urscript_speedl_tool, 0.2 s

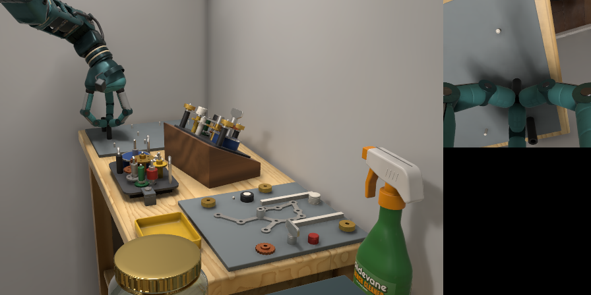R -271 340 1145, 0 100 0, -91 0 41, 7, tips 0 -12 136, 10 6 136, -10 6 136. Base. Camera 379, 0 32 95, 100 -1 0

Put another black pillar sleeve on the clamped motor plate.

speedl(in_tool([0.017, -0.031, -0.078, 0.00, 0.00, 0.00]), a=5)
rq_move(255)
set_thumb([0.000, 0.007, -0.003])
set_index([-0.005, -0.005, -0.005])
set_middle([0.005, -0.005, -0.005])
set_base([0.000, 0.000, 0.00])
